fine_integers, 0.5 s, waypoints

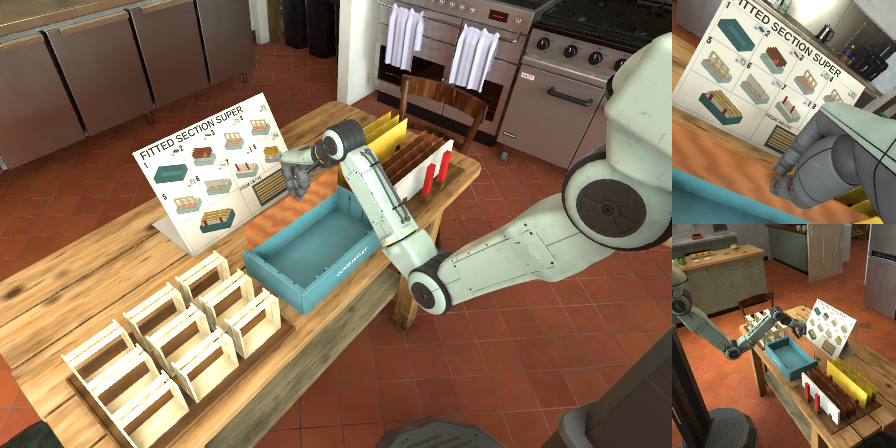R 660 253 169, 7 6 -100, 93 36 9, 0, tips 20 46 149, 23 64 151, 8 53 82, -14 50 73. Base. Camera -170 447 871, 68 -25 -69, -32 -95 2
65977,25293,16907,17542,25726,1459,0,1951,4575,14899,2253,6353,15062,793,5307,8195,-1358,4952,7308,0,0,0

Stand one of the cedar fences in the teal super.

66716,24756,16831,17741,25547,1137,0,2031,5130,14698,2335,5796,14886,793,5308,8185,-1357,4960,7309,0,0,-4
